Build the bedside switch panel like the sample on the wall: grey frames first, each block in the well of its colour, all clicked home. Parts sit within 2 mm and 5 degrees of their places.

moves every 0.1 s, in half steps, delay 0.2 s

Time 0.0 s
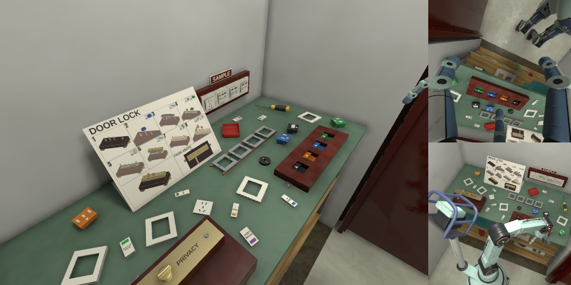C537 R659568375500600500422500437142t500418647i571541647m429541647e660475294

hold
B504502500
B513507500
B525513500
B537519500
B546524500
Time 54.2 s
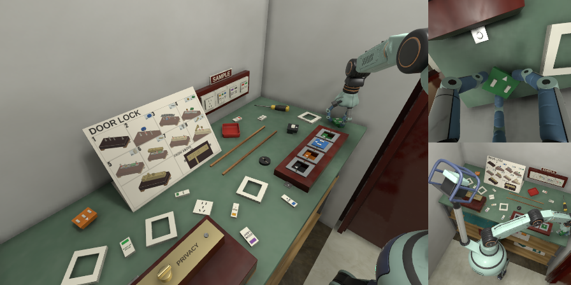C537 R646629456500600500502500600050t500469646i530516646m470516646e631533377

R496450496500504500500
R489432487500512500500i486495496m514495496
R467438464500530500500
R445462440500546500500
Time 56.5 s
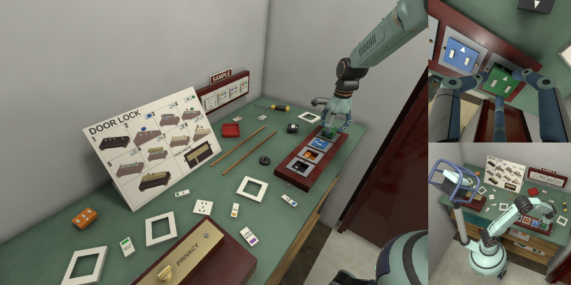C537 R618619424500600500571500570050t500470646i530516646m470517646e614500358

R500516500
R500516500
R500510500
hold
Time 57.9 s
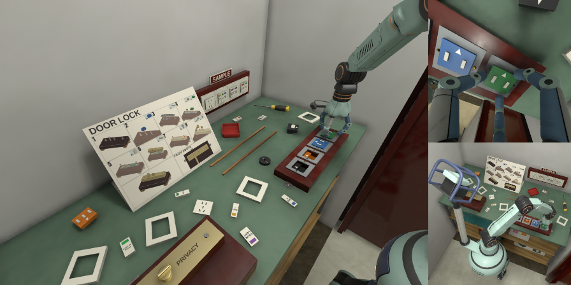C537 R618622424500600500572500570057t500466646i533518646m467519647e614502359

R465496513503500508500t500497501i500501501
R455504516503500510500
R469518510503500508500
R488530503
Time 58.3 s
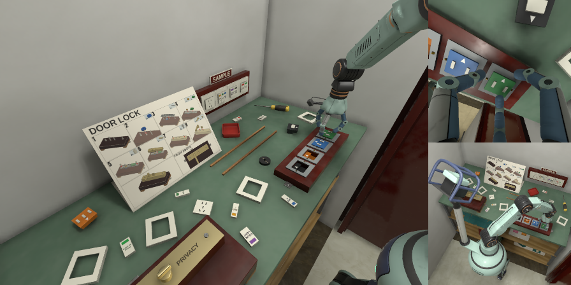C537 R613620426496600501572502570059t500463647i533519646m467519647e613502359

R498528500
R498528500
R496528500m498501503
R496524500
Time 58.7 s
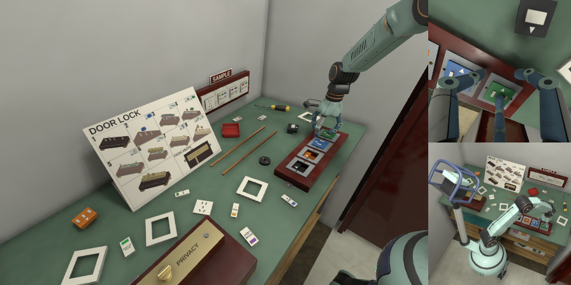C537 R610622427495600502572502570058t500463647i533519647m469518644e612504360

Rm497502505
hold
R496520500m497503506
R496514500m496503506
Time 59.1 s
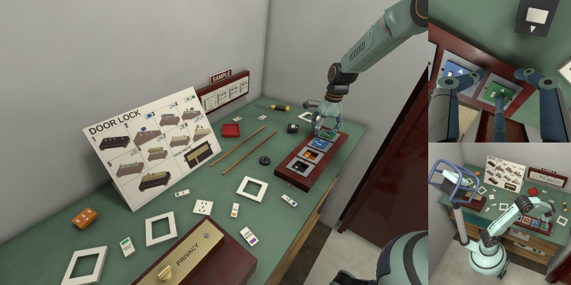C537 R610623427496600502572502570058t500463647i533519647m469518643e612504361

R496504500t500496500i502501500m493505506
R496488500m492506505
R494474502500498506500i502501500m491506504
R485474513500490502500t500499500m495503501
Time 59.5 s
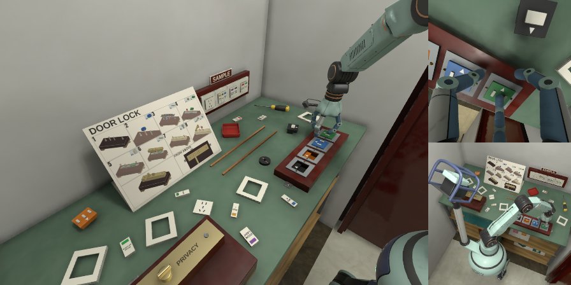C537 R610622427496600502572502570061t500461647i534520647m468519648e612504360

R470486528500482498500m502499498
R446496550500472496500m504497497
R427500568500466494500m503498497
R425504568500464494500m501499498
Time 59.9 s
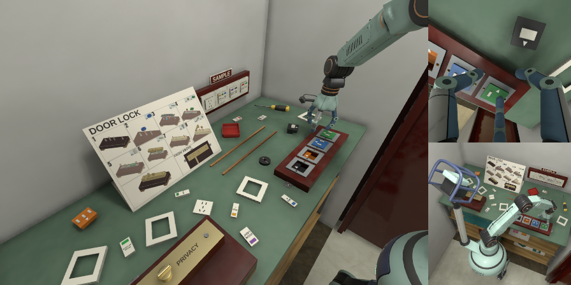C537 R605618432495600501564502577067t500459647i535520647m462522649e611504360

R434510559500468496500
R455524540502478496500
R478534522502486498500
R493524509
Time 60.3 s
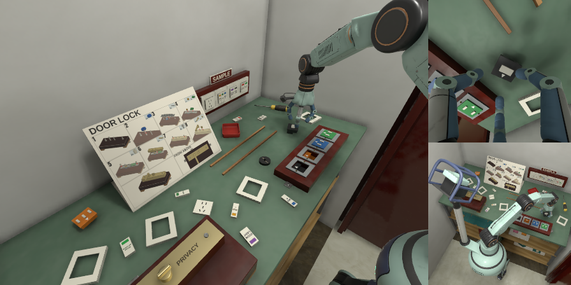C537 R590619445499600499544501590066t500459647i535520647m465521647e603516368

hold
R500500500
hold
hold
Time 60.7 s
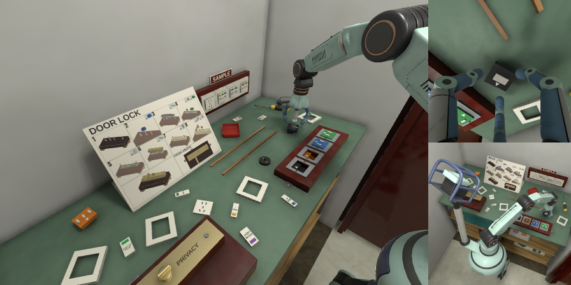C537 R588623447500600500540500592066t500459647i535520647m465521646e601522371

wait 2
R500504500500502500500
R500510500
R500520500500502500500
R500528500t500506500i495497500m505497500
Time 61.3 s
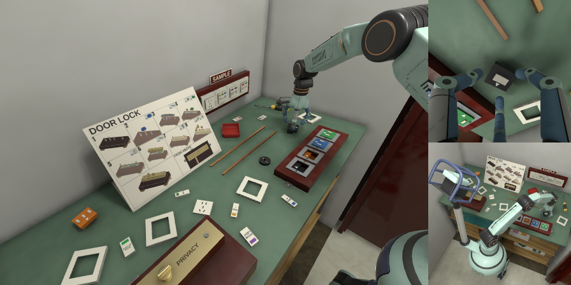C537 R588624447500600500541500591066t500459647i535520647m465521646e601522371

R500524500t500512500i489494500m510494500
R500514500t500512500i489494500m510494500
R500506500t500504500i499499500m501499500
Rt500501499i495498498m505498498
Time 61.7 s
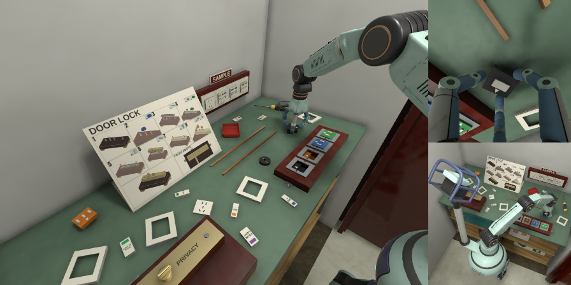C537 R588628447500600500541500591053t500467647i530517647m469518647e601524372

Rt500505497i489494495m511495496
Rt500508496i485492494m515492495
Rt500508497
Rt500507498i486494496m514494496
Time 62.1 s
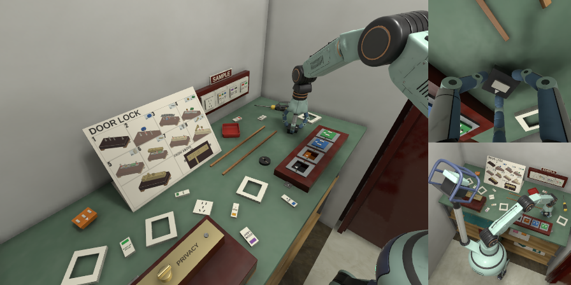C537 R588629447500600500541500591050t500469646i530516646m469517646e601524372

Ri486495496
hold
R500498500
R500490500
R500478500
R500454498500496500500
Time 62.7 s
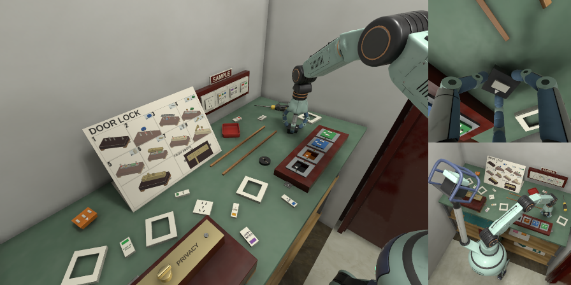C537 R588628447500600500541500591050t500469645i529516646m469516646e601524372

R499436490500484500500m515495496
R494440470500456500500
R488456447500428500500
R484478427500410500500
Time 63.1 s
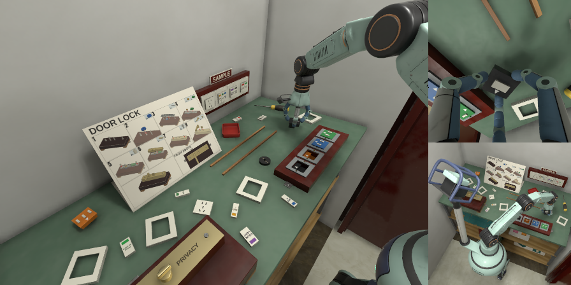C537 R588618446500600500532500595050t500469645i529516646m469516646e601519369

R481492413500402498500
R479498407498398498500
R479500407498398500500
R479500407498398500500i485496495
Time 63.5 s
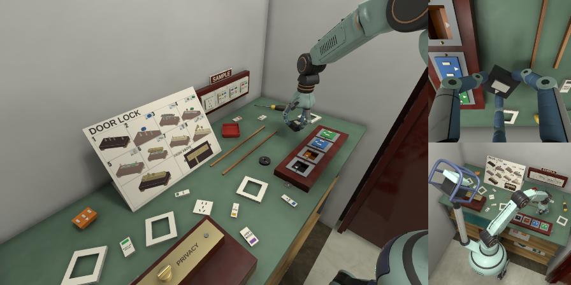C537 R584614429500600501465499594050t500469645i529516646m470516646e600505359

R479498407498398498500
R479500407498398498500
R479500407498400500500
R479500405498398500500m516495495
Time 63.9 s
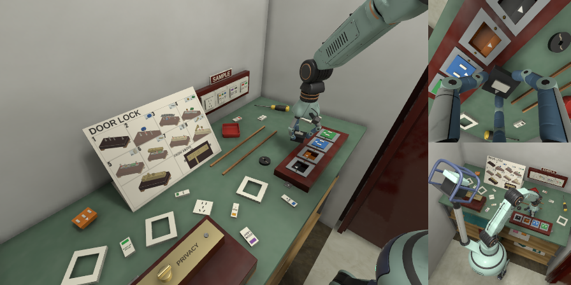C537 R580614409500600500410500544050t500470645i529516646m469517646e598494348

R479500409498400500500
R481502415498402500500
R484506427500408500500
R488518449500430500500
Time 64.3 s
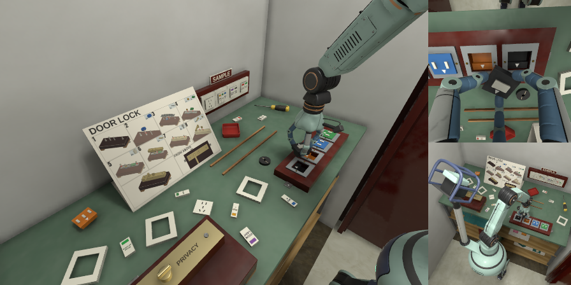C537 R575614388500600500405500469050t500470645i529516646m469517646e597487337

R494528472498458498500
R497522490498480498500
hold
hold
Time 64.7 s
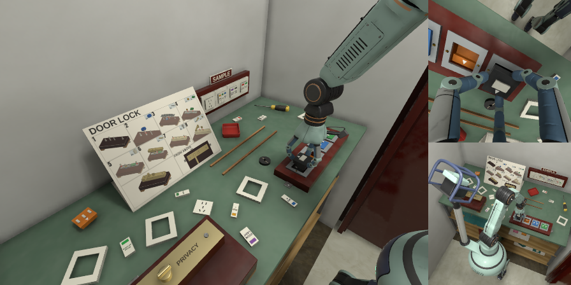C537 R573618379501600499428500431050t500470645i529516646m469517646e595485333

hold
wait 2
Rt500505499m517496495
hold
hold
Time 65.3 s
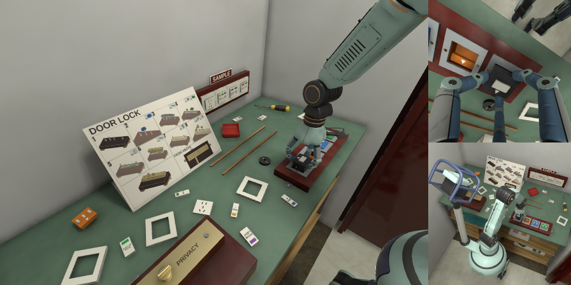C537 R573619379501600499429500430050t500470645i529516646m469517646e595486333

R500502500t500505498i484495495
R498506500500498500500
R498512500i484496495
R500514500m516495495
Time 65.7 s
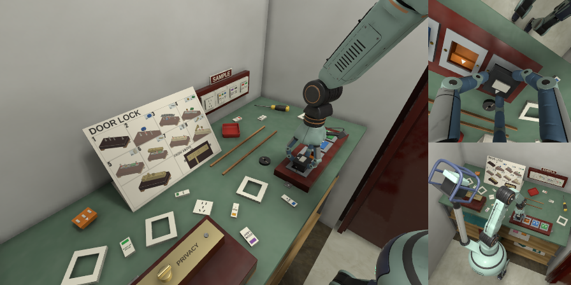C537 R573619379501600499428500430050t500470646i529516646m470517646e595486333

R500516500
R500516500
R500510500
hold
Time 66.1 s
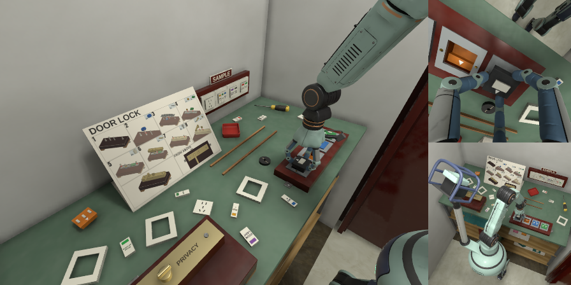C537 R573622379501600499429500429050t500470645i529517646m470517646e594487335

hold
R500502500t500503499i488497497m512496496
Rt500501500i496499499m504499499
R500500500t500499500i501501500m499501500
R500496500t500497500i503502500m498502500
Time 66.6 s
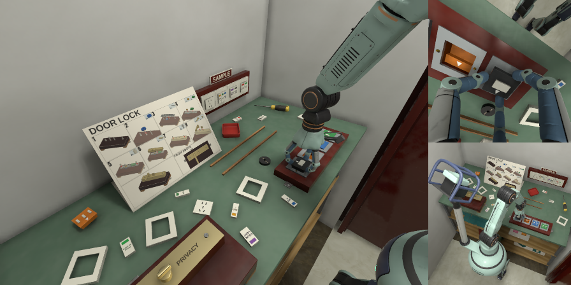C537 R573623379501600499429500429050t500470645i529517646m470517646e593488336

R500490500t500497500m498501500
R502484500
R508484497500500498500t500497500m501500500
R519486492500500496500t500497500m501500500
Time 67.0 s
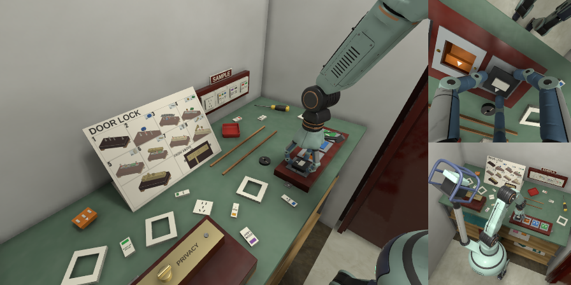C537 R573622379501600499429500430056t500467646i532518646m467519646e594488336

R535494487497500492500t500497501m500500501
R543502485497500490500t500498501
R529516490
R512526495
